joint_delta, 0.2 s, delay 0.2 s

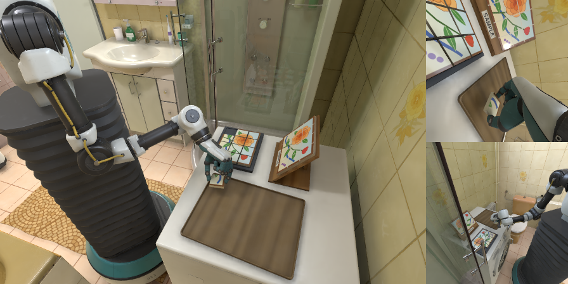R joints -3 15 100 -29 -85 30, 350 -437 59, -34 -38 -86, 77 -63 -2, 27, tips 15 17 124, 15 75 125, 6 44 66, -9 40 59, -21 41 53. Torso joints 445. Base. Camera 108 -892 674, 34 67 -66, 88 -48 -4

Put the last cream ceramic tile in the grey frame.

R455487588604649226486t501515498i501486498m500501497r499501498l500501497 B500500500
